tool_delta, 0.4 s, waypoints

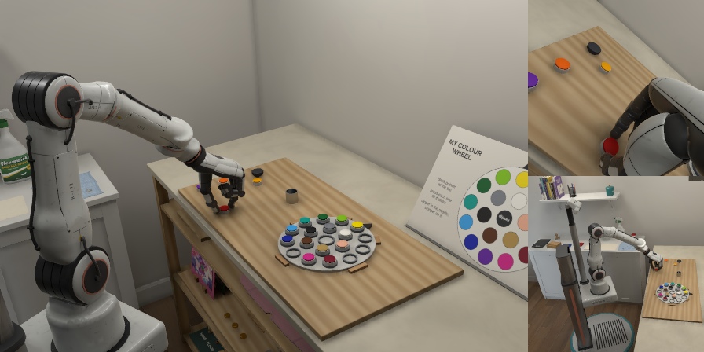R -169 766 1391, 0 100 0, 82 0 58, 13, tips 21 42 176, 22 91 178, 9 62 104, -14 57 92, -30 55 83. Base. Camera 805, -3 44 90, 100 7 0

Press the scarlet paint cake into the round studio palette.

R496501486500500501487t501508498i501491498m500500493r500500493l501501494 B500500500
